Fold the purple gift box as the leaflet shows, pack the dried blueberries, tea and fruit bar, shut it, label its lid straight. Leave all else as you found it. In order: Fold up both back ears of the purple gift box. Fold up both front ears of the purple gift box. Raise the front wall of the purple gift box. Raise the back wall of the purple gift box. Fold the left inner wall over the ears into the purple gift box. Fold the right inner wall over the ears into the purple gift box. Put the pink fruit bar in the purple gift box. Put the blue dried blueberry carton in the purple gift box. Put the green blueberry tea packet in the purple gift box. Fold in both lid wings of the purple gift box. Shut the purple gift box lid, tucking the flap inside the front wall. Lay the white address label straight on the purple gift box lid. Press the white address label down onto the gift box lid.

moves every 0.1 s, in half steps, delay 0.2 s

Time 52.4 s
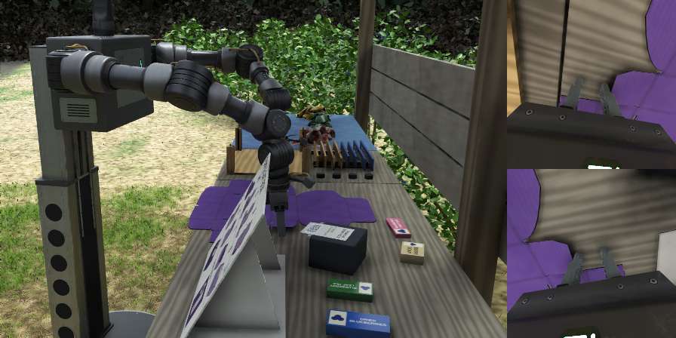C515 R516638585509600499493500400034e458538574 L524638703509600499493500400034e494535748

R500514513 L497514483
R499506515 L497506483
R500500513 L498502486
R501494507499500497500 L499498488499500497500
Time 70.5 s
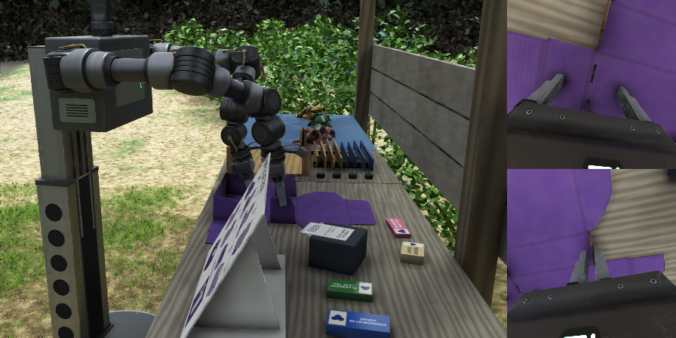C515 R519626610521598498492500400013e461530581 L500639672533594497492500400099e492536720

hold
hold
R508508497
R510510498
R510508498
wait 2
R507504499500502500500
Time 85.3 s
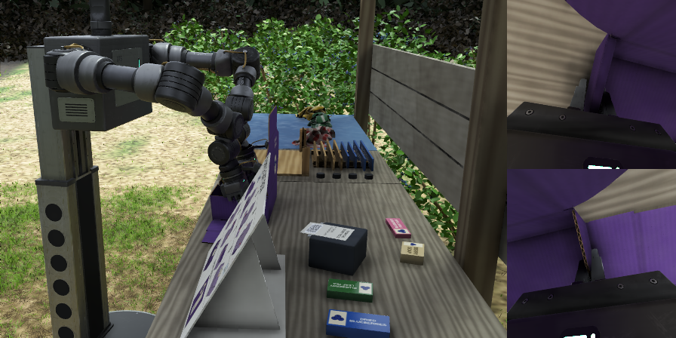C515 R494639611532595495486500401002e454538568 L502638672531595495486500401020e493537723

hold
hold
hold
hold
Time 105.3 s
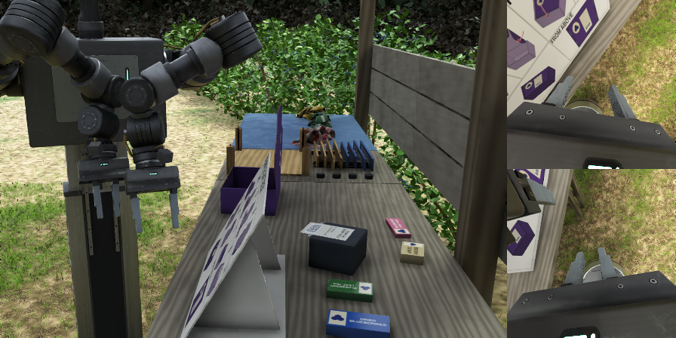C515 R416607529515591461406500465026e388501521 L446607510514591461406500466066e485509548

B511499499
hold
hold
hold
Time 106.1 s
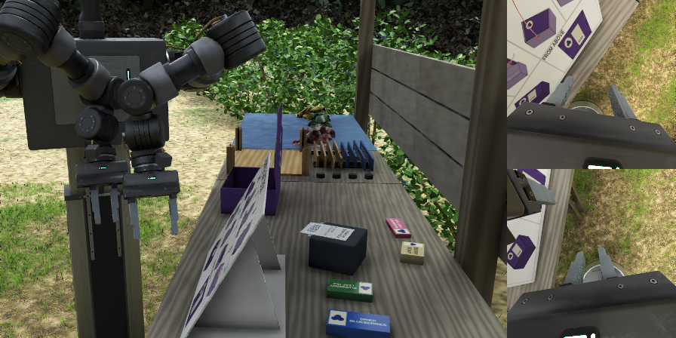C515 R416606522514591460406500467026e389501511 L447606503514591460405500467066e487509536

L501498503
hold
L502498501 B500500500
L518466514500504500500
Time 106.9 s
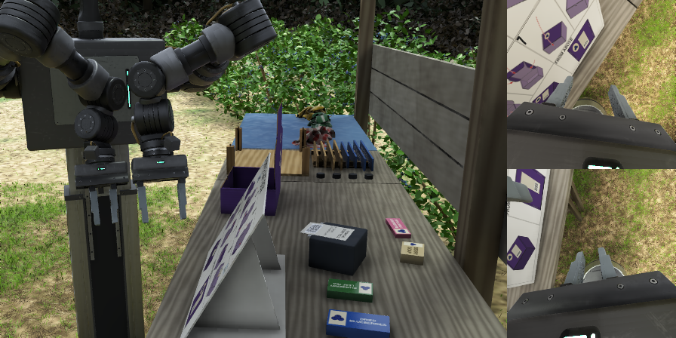C515 R416606522514591460406500467026e389501511 L453595506512591460404500471066e493503541

L582418550503508504500e594448610
L590430552503506504500e599468619
L596440553501504503500e597488627
L603454554501504503500e591506631
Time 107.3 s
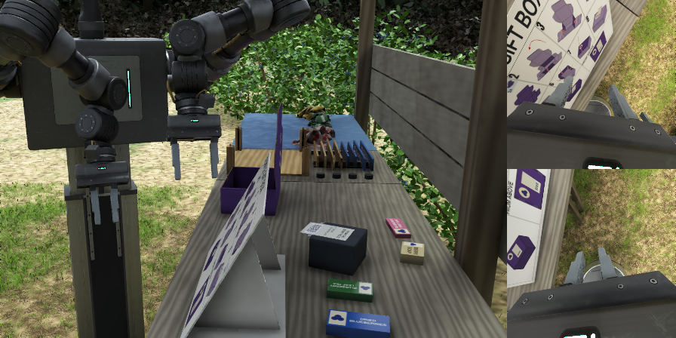C515 R416606522514591460406500467026e389501511 L469577517508591460403498476066e513489561

L609466555
L612478554501502503500
L614490553503502504500
L613504551
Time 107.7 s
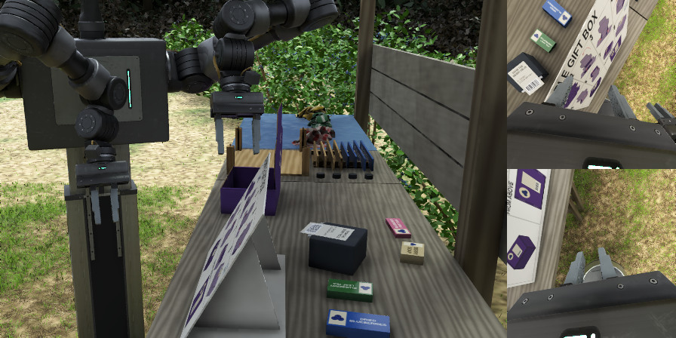C515 R417606522514591460406500467026e389501511 L492567529505592460402496479066e533490589

L612516550501500503500e538566611
L610524549e528568604
L611532552502500501500e521572596
L608542552e512572582
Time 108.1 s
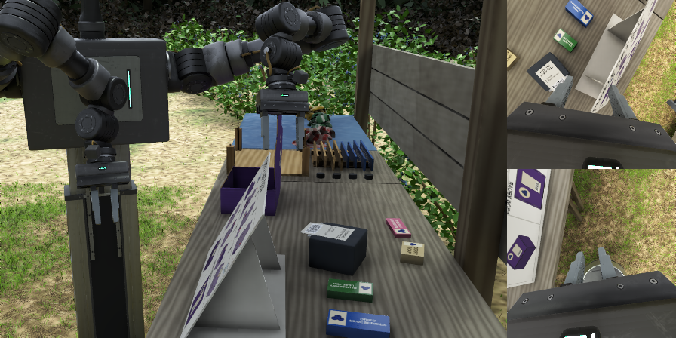C515 R417606522514591460406500467026e389501511 L516569540501592461402493480066e545504615

L605548553503500499500e506570572
L602554551503502499500e501562565
L599558552503502499500
L595560555503502499500
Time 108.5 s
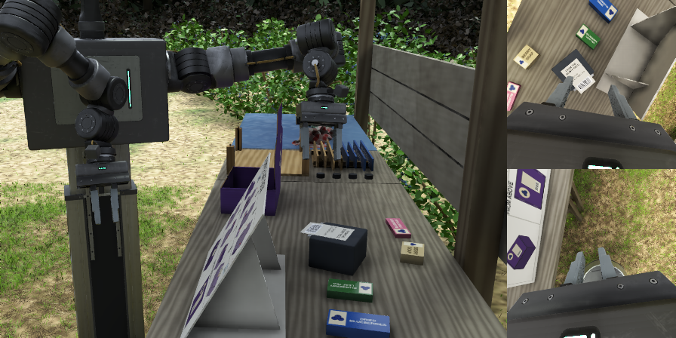C515 R417606522514591460406500467026e389501511 L539578551500593462402492480066e548520634

L592562558504504497500
L590566561504506496500
L589568563504506496500
L586568566504506496500
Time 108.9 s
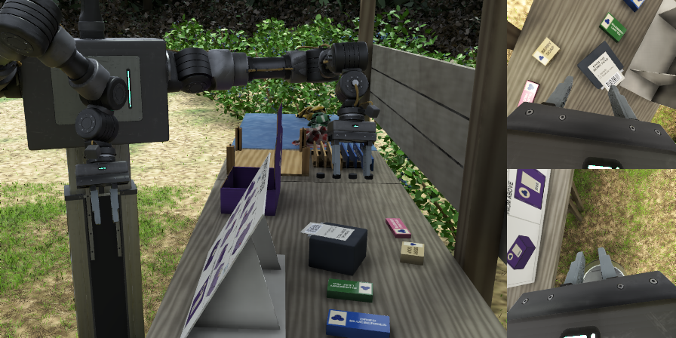C515 R417606522514591460406500467026e389501511 L557590561499593464402492482066e547530645

L582566568504508496500
L580566572504508496500
L578564576507510495500
L575560578507512495500
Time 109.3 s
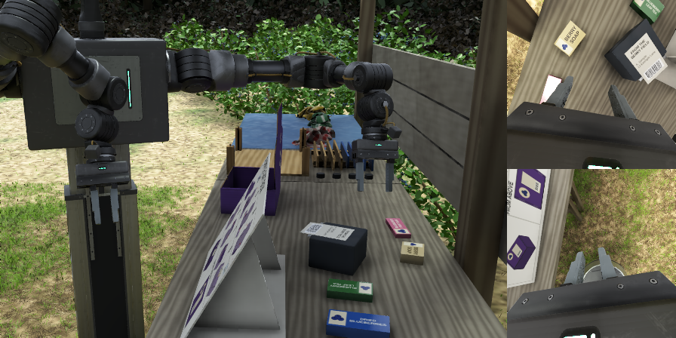C515 R417606522514591460406500467026e389501511 L578607578499594467401494488066e545535651

L569554580507514495500
L559544575507512495500
L547534562505512494500
L528518537504508496500
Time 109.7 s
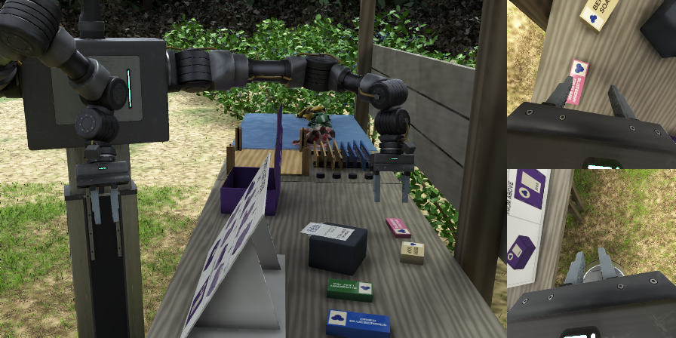C515 R417606522514591460406500467026e389501511 L593619595498596472400497497066e546535650

L511506514
L500498500501500498500
L499498497
L499500497
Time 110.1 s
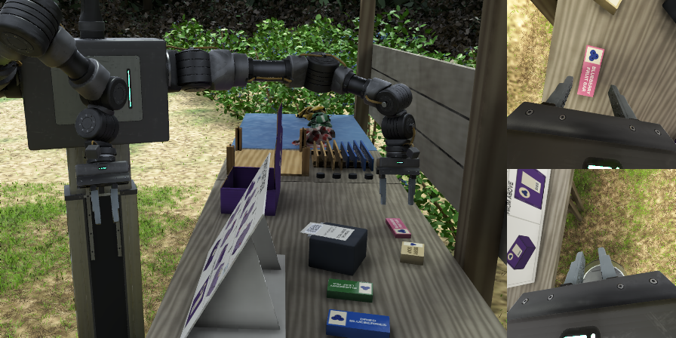C515 R417606522514591460406500467026e389501511 L598623602499597474400499502066e547535647

L503522495
L508546488
L507554486500502500500
L504548488
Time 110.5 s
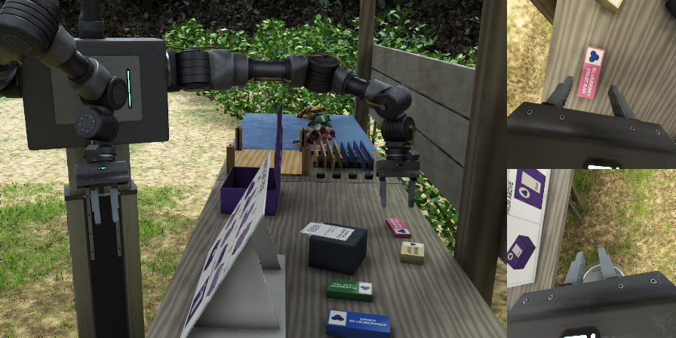C515 R416606522514591460406500467026e389501511 L599626601500597474400500501066e547535646

L502542492e503516477
L501536494e500518482
L499522497
L499506497
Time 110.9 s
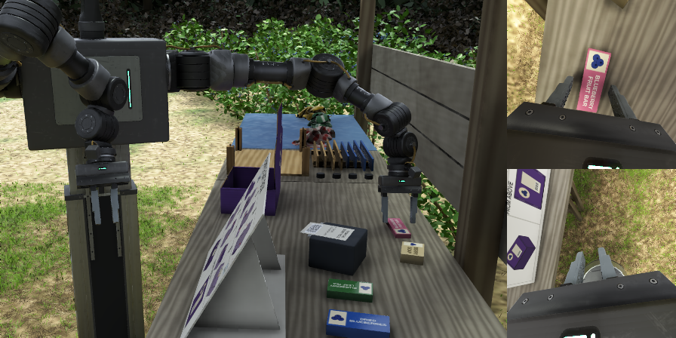C515 R417606522514591460406500467026e389501511 L600636599499597474400500502066e548537639

hold
hold
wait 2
L496500498
L496500496
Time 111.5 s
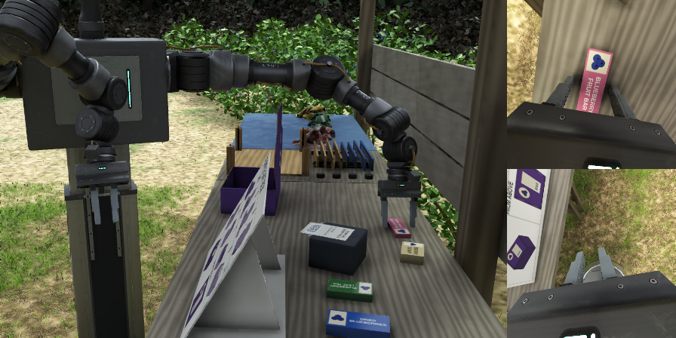C515 R417606522514591460406500467026e389501511 L600638598499597474400500502066e548538638

hold
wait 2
L500500500500500500497
hold
hold
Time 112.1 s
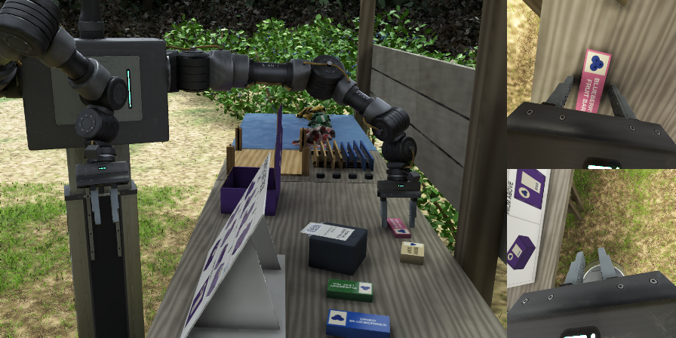C515 R417606522514591460406500467026e389501511 L599638598499597474400500502066e548538638

L498498499500500500497
hold
L500498500500500500497
hold
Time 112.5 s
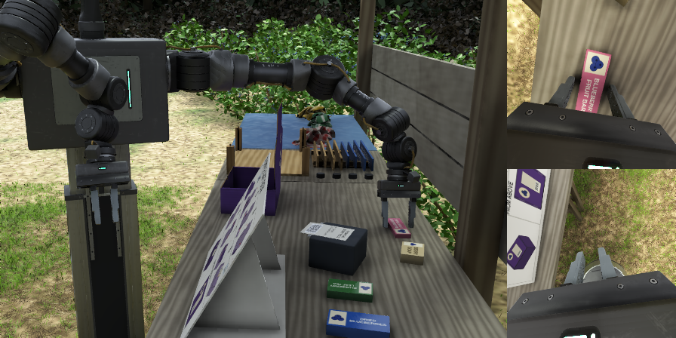C515 R417606522514591460406500467026e389501511 L599638598499597474400500502061e548538638

L500500500500500500497
hold
L497500501500500500497
hold
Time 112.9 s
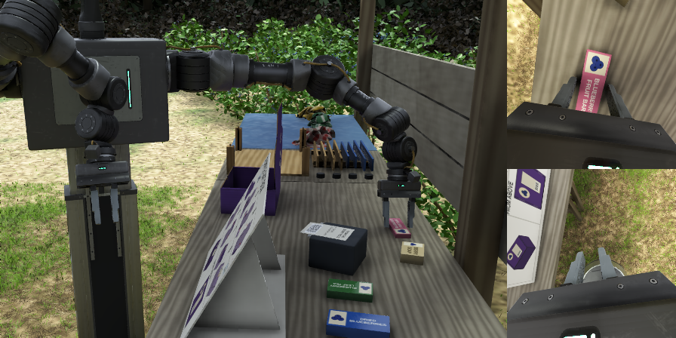C515 R417606522514591460406500467026e389501511 L599638598499597474400500502055e548538638

L500498500500500500497
hold
L500500500500500500497
hold
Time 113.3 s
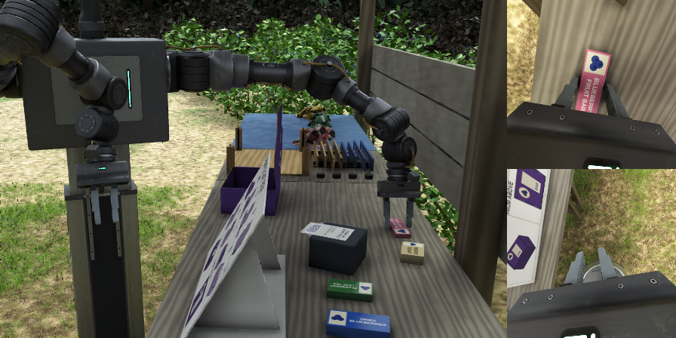C515 R417606522514591460406500467026e389501511 L599638598499597474400500502049e548538638

L500500500500500500497
hold
L498498499500500500497
hold
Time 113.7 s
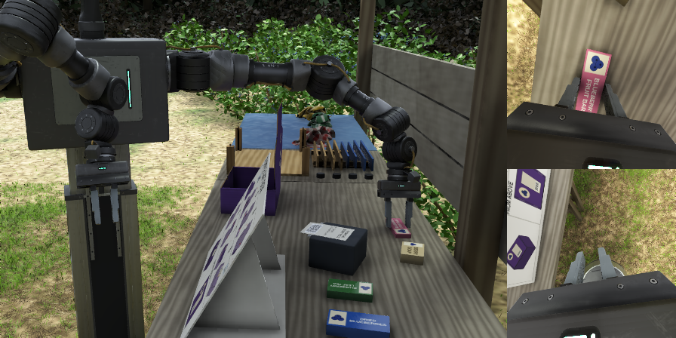C515 R417606522514591460406500467026e389501511 L599638598499597474400500502043e548538638

L500500500500500500497
hold
hold
hold
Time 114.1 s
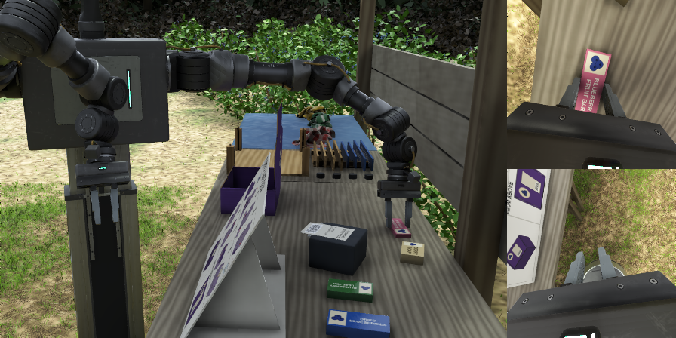C515 R417606522514591460406500467026e389501511 L599638598499597474400500502041e548538638

hold
L496462498
L491426491
L466418465498498499500
L439428438496498500500
L424432424496498500500
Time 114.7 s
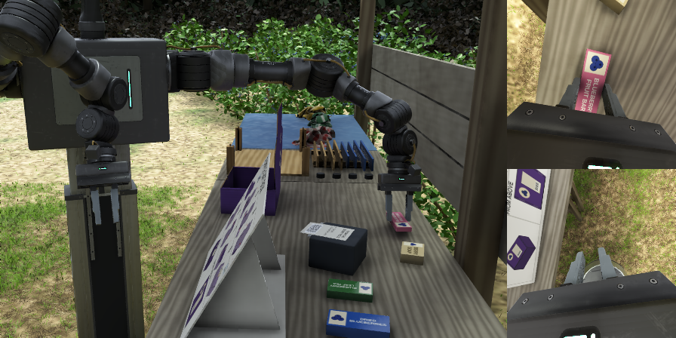C515 R417606522514591460406500467026e389501511 L599631597499597474400500502041e548536641

L421434422495498502500
L420434424494498504500
L418434427494498504500
L417432429495498502500
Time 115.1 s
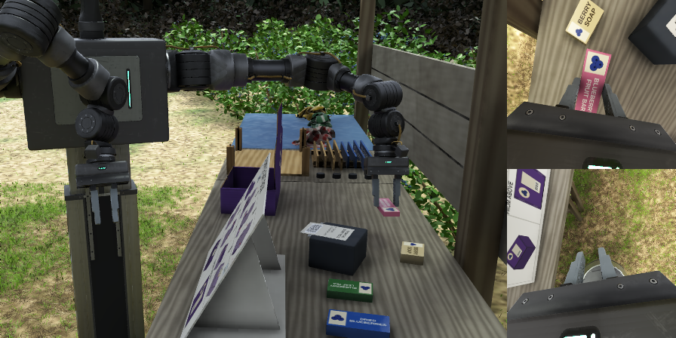C515 R416606522514591460406500467026e389501511 L586618585500596472400500501041e546534648

L417432429494496504500
L417432429494496504500
L415432428494498504500
L415432428494498504500
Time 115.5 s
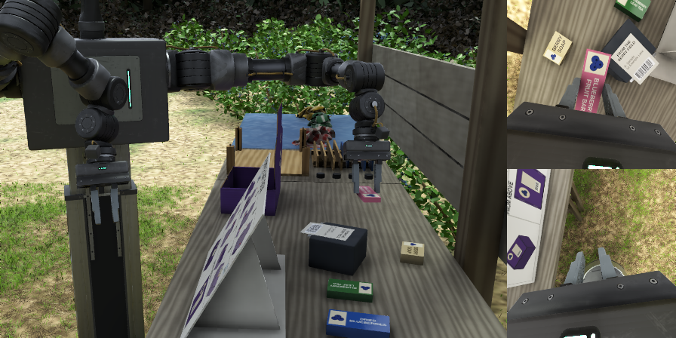C515 R417606522514591460406500467026e389501511 L567602568499594467400498498041e547533647

L414434430494496504500
L414434432494496504500e507468443
L411434432494496504500e505458437
L410436434496494503500
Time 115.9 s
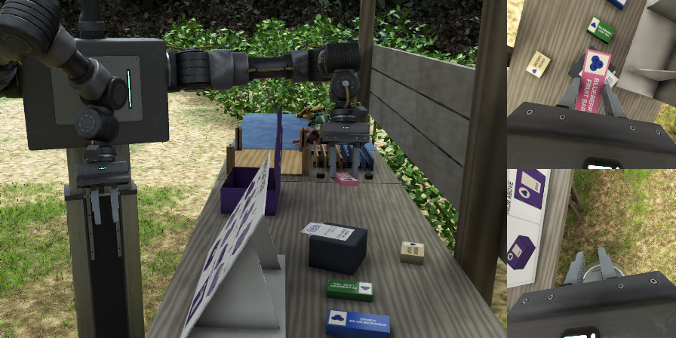C515 R417606522514591460406500467026e389501511 L551590555499593463400497496041e548529638

L408438438496494503500e499446428
L405440441495496502500e489426429
L405442445495494502500e480416429
L403442449496494503500e470408427
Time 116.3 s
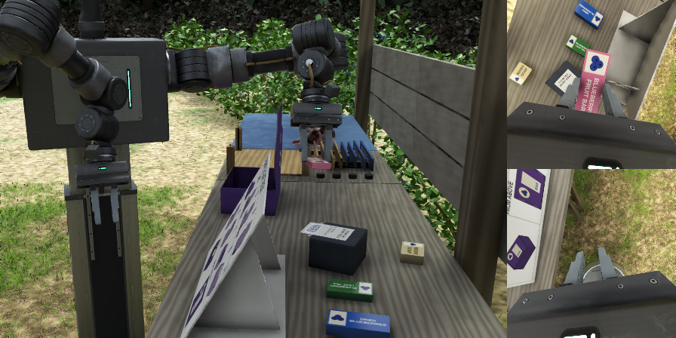C515 R417606522514591460406500467026e389501511 L529574539499591459400495492041e549519623

L399444451497494501500e461410422
L395446456497492501500e454416418
L393450459497492501500e446424417
L393450464498492499500e436426418
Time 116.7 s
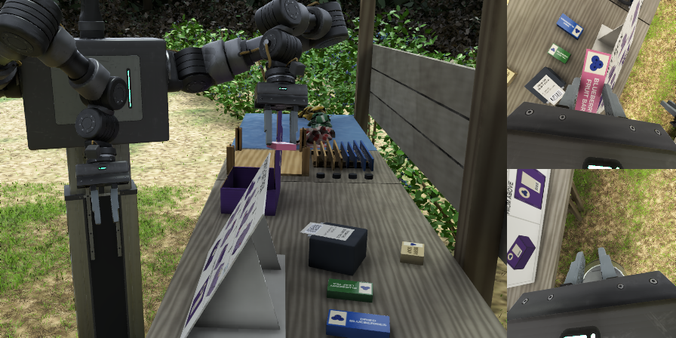C515 R417606522514591460406500467026e389501511 L508562527500590457401494488041e543499607

L390454469500492500500e422418424
L386456474500492500500e406410432
L384458477501490498500e398418435
L381462482501490498500e392432439
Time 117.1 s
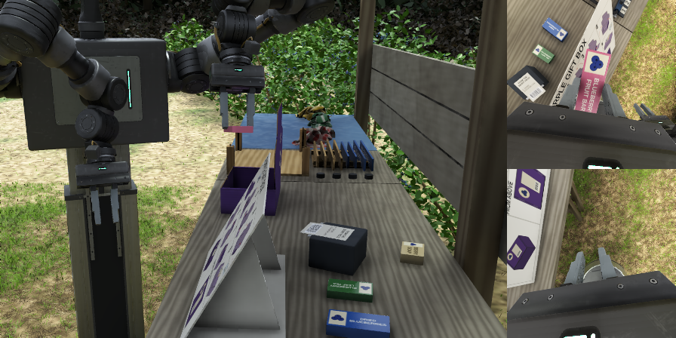C515 R417606522514591460406500467026e389501511 L485552520503590456402494481041e528482590

L381466487502490496500e388442443
L386470491502490496500e384448450
L391474494504490497500e387458458
L403480496504492497500e397468468
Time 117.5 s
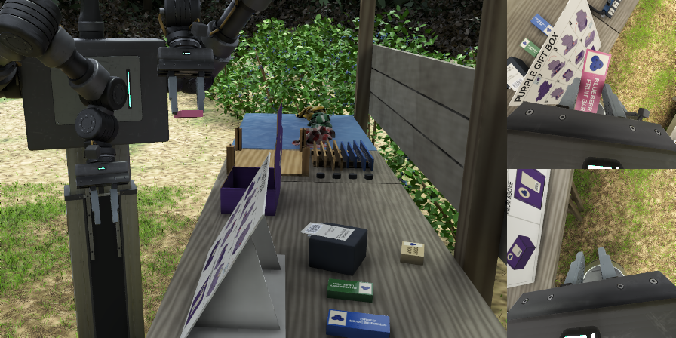C515 R416606522514591460406500467026e389501511 L463544516507590457403496475041e505466576

L424486500502494496500e413472485
L457492501501496498500e447480498
hold
hold
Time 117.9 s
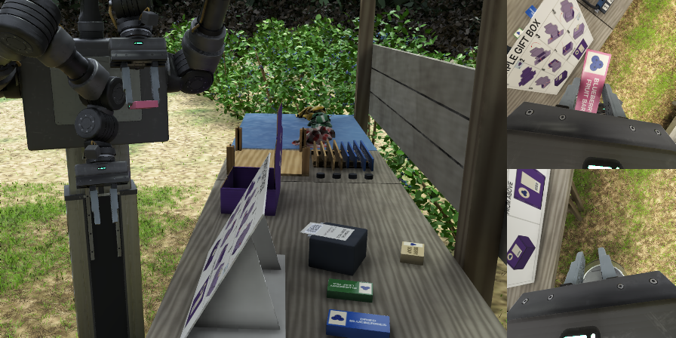C515 R416606522514591460406500467026e389501511 L439539515514591460405500468041e482458570

hold
hold
hold
L496500500
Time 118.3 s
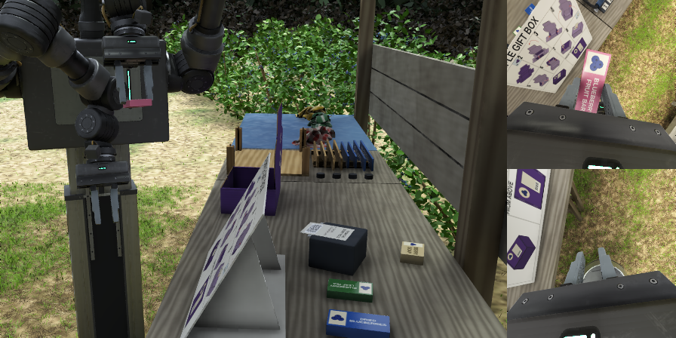C515 R417606522514591460406500467026e389501511 L438539515514591460406500467041e480457570

hold
hold
hold
L500498500 B500500502
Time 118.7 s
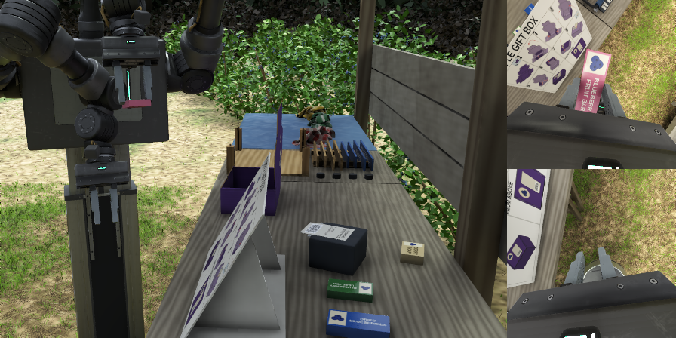C515 R416606522514591460406500467026e389501511 L437539515514591460406500467041e480458570

B499500506
B499500513
B498500520
B498500528
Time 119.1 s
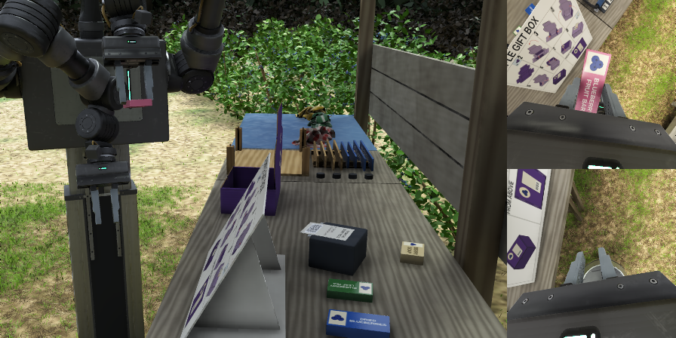C515 R417606522514591460406500466026e390501511 L438539515514591460406500467041e480457571

B497500535
B497500540
R502500501 L501500503 B496500546
B496500552
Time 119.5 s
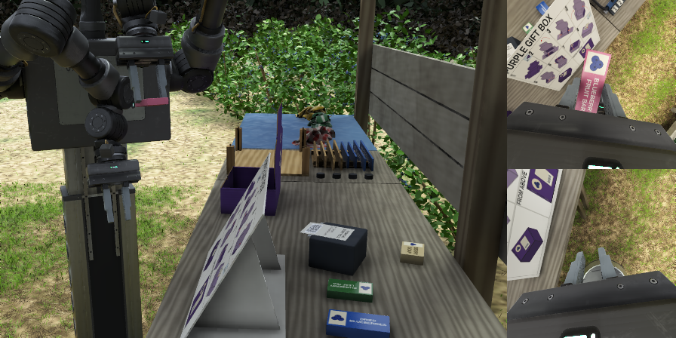C515 R423606525517591461408500460026e398501513 L444539519517591461408500461041e483457579

B495500557
B495500562
B494500567
B494500571
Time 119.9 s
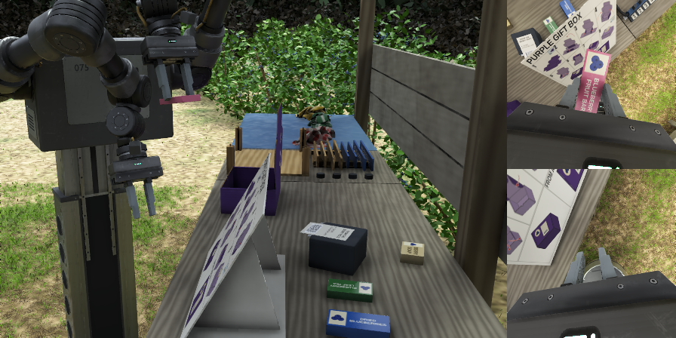C515 R437606534523591464416500446026e413501517 L459539532523591465416500446041e488457596

B494500575
R499498502 L501498503 B494499578
B493499580
B493499582
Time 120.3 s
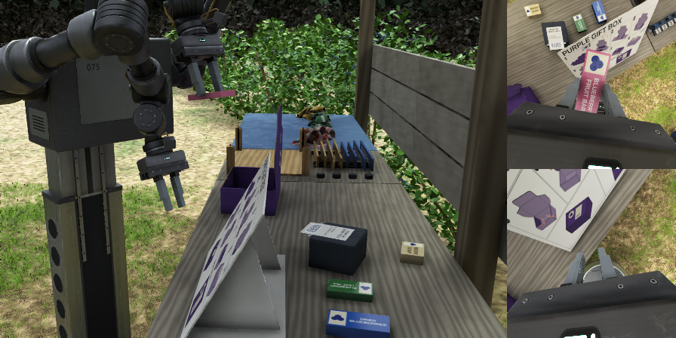C515 R453606549530591470429500429026e433501527 L475539552530591470429500429041e489458619

R499500502 B493499583
B493499584
B492499586
B492499585
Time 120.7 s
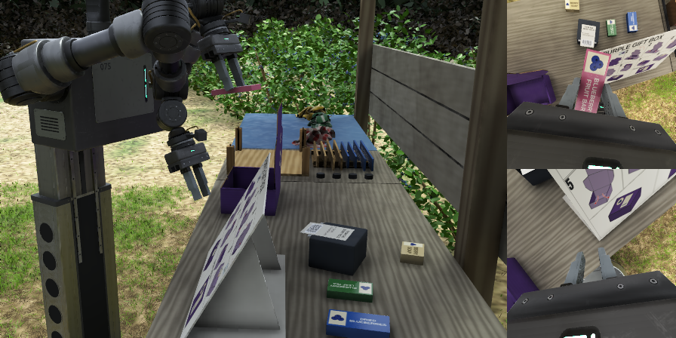C515 R466606569536591478449500414026e452501544 L487539578536591478449500414041e484458647

B493499585
B494499583
B493499582
B493499578
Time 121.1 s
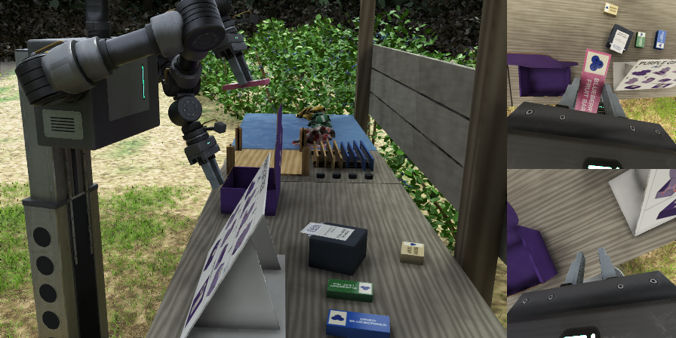C515 R475606594541591488472500404026e467501565 L492539607540591488472500404041e472458674

B494499574
B494499571
L499500497 B494499568
B495500564
